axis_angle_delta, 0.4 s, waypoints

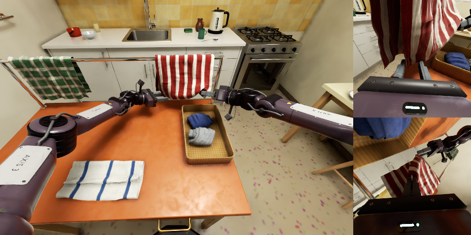R 692 -136 1006, 59 76 -28, -56 63 54, 2. L 770 68 925, 46 -84 -27, -88 -48 0, 34. Base. Head 0 46. Camera 138 -1 1411, 69 0 -72, 0 -100 0

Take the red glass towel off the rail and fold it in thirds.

right position: 0.0 0.0 0.0; gripper: 0.0
left position: -0.5 -0.5 -0.1; gripper: 2.4
base: 0.0 0.0 0.0
